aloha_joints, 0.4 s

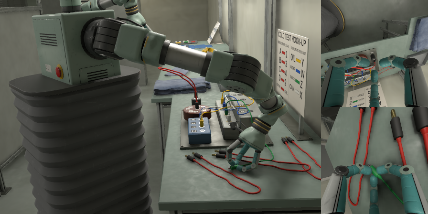R joints 66 51 -103 69 141 -99 66, 367 -374 7, -53 24 -81, 74 -33 -58, 14, tips 0 -15 133, 13 6 133, -13 6 133. L joints 106 56 -84 116 134 -122 -8, 474 290 380, 26 5 -97, 33 94 13, 25, tips 0 21 133, 18 -11 133, -18 -10 132. Torso joints 467. Base. Camera -430 -1073 561, 56 77 -29, 79 -60 -8
[1.844, 0.979, -1.458, 2.025, 2.339, -2.128, -0.148, 0.18, 0.000, 0.021, 0.133, 0.018, -0.011, 0.133, -0.018, -0.010, 0.132, 1.147, 0.892, -1.800, 1.197, 2.468, -1.725, 1.144, 0.10, 0.000, -0.015, 0.133, 0.013, 0.006, 0.133, -0.013, 0.006, 0.133, 0.467, 0.000, 0.000, 0.000]

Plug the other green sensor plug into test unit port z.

[1.843, 0.976, -1.458, 2.021, 2.339, -2.129, -0.149, 0.18, 0.000, 0.021, 0.132, 0.018, -0.011, 0.132, -0.018, -0.011, 0.132, 1.134, 0.884, -1.799, 1.181, 2.465, -1.720, 1.132, 0.00, 0.000, -0.013, 0.131, 0.007, 0.004, 0.129, -0.008, 0.005, 0.130, 0.467, 0.000, 0.000, 0.000]
